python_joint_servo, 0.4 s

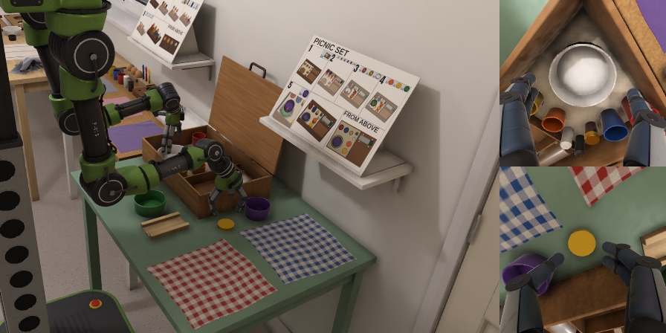R joints -6 -1 99 -18 -62 -151, 522 -210 71, 0 0 -100, -94 34 0, 56, tips 0 -36 145, 12 36 147, -12 36 147. L joints -3 4 98 -30 -75 -132, 538 254 103, -1 1 -100, 71 71 0, 126, tips 0 76 144, 12 -75 145, -12 -74 145. Torso joints 678. Base. Camera -219 -1369 1027, 50 71 -49, 84 -53 9
right.servo_j([-0.097, -0.018, 1.731, -0.322, -1.088, -2.641])
right.gripper.move(0.056)
right.move_thumb(0.000, -0.036, 0.145)
right.move_index(0.012, 0.036, 0.147)
right.move_middle(-0.012, 0.036, 0.147)
left.servo_j([-0.048, 0.075, 1.717, -0.525, -1.317, -2.303])
left.gripper.move(0.126)
left.move_thumb(0.000, 0.076, 0.144)
left.move_index(0.012, -0.075, 0.145)
left.move_middle(-0.012, -0.074, 0.145)
torso.move(0.678)
base.move(0.000, 0.000, 0.000)

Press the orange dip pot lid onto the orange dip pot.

right.servo_j([-0.097, -0.018, 1.733, -0.322, -1.088, -2.641])
right.move_thumb(0.000, -0.037, 0.145)
right.move_index(0.012, 0.037, 0.147)
right.move_middle(-0.012, 0.037, 0.147)
left.servo_j([-0.036, -0.006, 1.921, -0.507, -1.418, -2.376])
left.gripper.move(0.097)
left.move_thumb(0.000, 0.057, 0.146)
left.move_index(0.012, -0.056, 0.147)
left.move_middle(-0.012, -0.056, 0.147)
